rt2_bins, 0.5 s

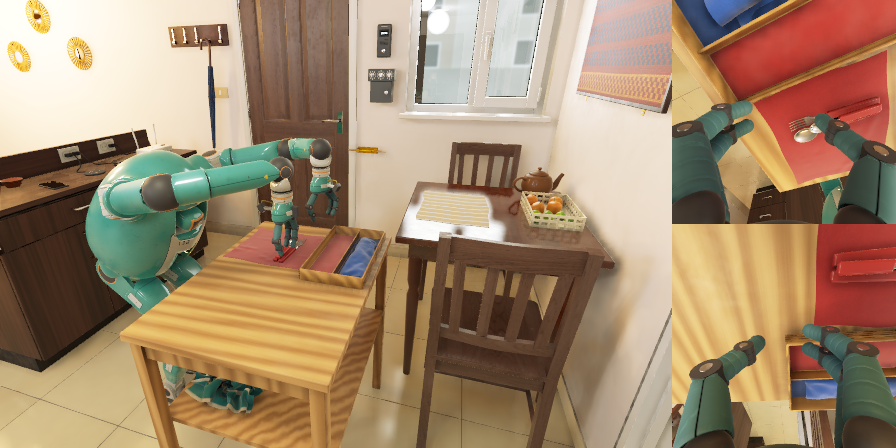R 597 -139 869, -1 0 -100, 0 100 0, 41, tips 0 -30 146, 12 28 146, -12 28 147. L 623 111 878, 1 -1 -100, -43 -90 0, 67, tips 0 43 141, 12 -41 142, -12 -41 143. Base. Camera 1051 -1022 1356, -29 87 -39, 95 31 -1

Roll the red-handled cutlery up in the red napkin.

0 128 128 128 128 128 128 172 128 128 128 128 128 128 128 128 128 128 128 128 128 128 128 120 128 128 128 128 128 128 128 128 128 111 162 128
